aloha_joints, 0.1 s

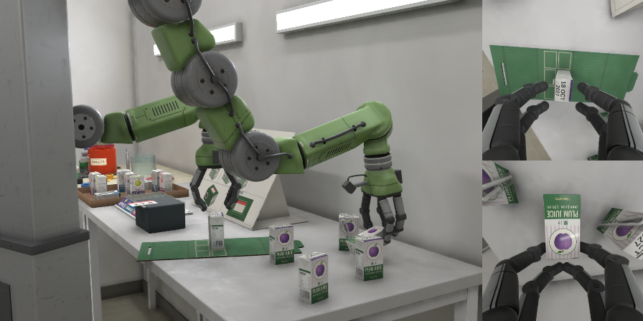R joints 29 24 -4 87 137 121 55, 514 -447 63, 12 -8 -99, 59 81 0, 42, tips 18 -29 147, 18 29 147, -18 6 146, -18 -6 146. L joints -41 -19 66 59 130 135 -56, 380 -65 114, 0 0 -100, 68 -73 0, 44, tips 18 30 146, 18 -30 146, -18 -30 147, -18 30 146. Torso joints 826. Base. Camera -651 -881 387, 81 58 -13, 58 -82 -2
[-0.719, -0.332, 1.153, 1.035, 2.266, 2.352, -0.973, 0.35, 0.018, 0.030, 0.146, 0.018, -0.030, 0.146, -0.018, -0.030, 0.147, -0.018, 0.030, 0.146, 0.513, 0.421, -0.077, 1.510, 2.398, 2.116, 0.958, 0.34, 0.018, -0.029, 0.147, 0.018, 0.029, 0.147, -0.018, 0.006, 0.146, -0.018, -0.006, 0.146, 0.826, 0.000, 0.000, 0.000]

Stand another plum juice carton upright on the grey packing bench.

[-0.720, -0.332, 1.153, 1.035, 2.267, 2.352, -0.973, 0.35, 0.018, 0.030, 0.146, 0.018, -0.030, 0.146, -0.018, -0.030, 0.147, -0.018, 0.030, 0.146, 0.501, 0.311, -0.047, 1.661, 2.395, 2.097, 0.977, 0.22, 0.018, -0.023, 0.145, 0.018, 0.020, 0.145, -0.018, -0.001, 0.143, -0.018, 0.002, 0.143, 0.826, 0.000, 0.000, 0.000]
